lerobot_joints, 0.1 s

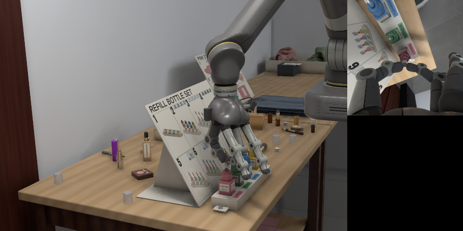R joints -82 34 -21 106 5 51 -112, 282 484 117, -1 1 -100, -86 51 1, 6, tips 0 -17 159, 30 113 166, 0 13 160, -30 112 167. Torso joints 748. Base. Camera -167 1629 543, 45 -86 -24, -89 -46 -3
{"j1.pos": -81.6, "j2.pos": 34.0, "j3.pos": -20.8, "j4.pos": 105.8, "j5.pos": 4.5, "j6.pos": 50.6, "j7.pos": -112.0, "grip.pos": 4, "thumb_x.pos": 0.0, "thumb_y.pos": -16.7, "thumb_z.pos": 158.7, "index_x.pos": 30.3, "index_y.pos": 112.9, "index_z.pos": 166.4, "middle_x.pos": 0.0, "middle_y.pos": 12.7, "middle_z.pos": 160.2, "ring_x.pos": -30.3, "ring_y.pos": 112.1, "ring_z.pos": 167.1, "t1.pos": 748.4, "forward.pos": 0.0, "left.pos": 0.0, "turn_left.pos": 0.0}

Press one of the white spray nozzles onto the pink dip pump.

{"j1.pos": -81.2, "j2.pos": 34.7, "j3.pos": -20.5, "j4.pos": 105.7, "j5.pos": 5.0, "j6.pos": 49.9, "j7.pos": -112.1, "grip.pos": 0, "thumb_x.pos": 0.0, "thumb_y.pos": 3.8, "thumb_z.pos": 145.2, "index_x.pos": 30.3, "index_y.pos": 104.9, "index_z.pos": 171.4, "middle_x.pos": 0.0, "middle_y.pos": -17.5, "middle_z.pos": 138.2, "ring_x.pos": -30.3, "ring_y.pos": 104.1, "ring_z.pos": 172.1, "t1.pos": 748.3, "forward.pos": 0.0, "left.pos": 0.0, "turn_left.pos": 0.0}
